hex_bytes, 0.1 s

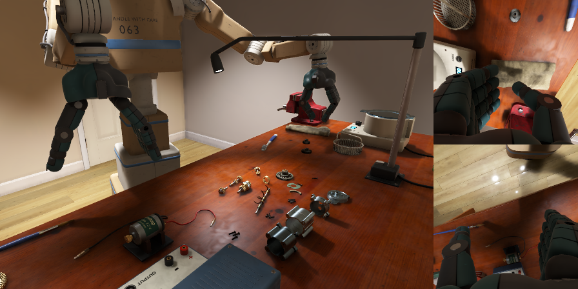R -233 206 541, 0 100 0, 87 0 48, 156, tips 0 -96 181, 43 93 184, 14 93 184, -14 93 184, -43 93 184. L 412 252 1086, 10 99 -5, -88 11 46, 28, tips 0 28 180, 43 -25 184, 14 -25 184, -14 -25 184, -43 -25 184. Camera 1094, 0 33 94, 100 0 0

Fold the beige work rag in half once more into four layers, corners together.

8008008008008008000008008008008008008008008008008008008008008008007FC82A7E581A803801D1D800800800800800800800800800800800800800800800
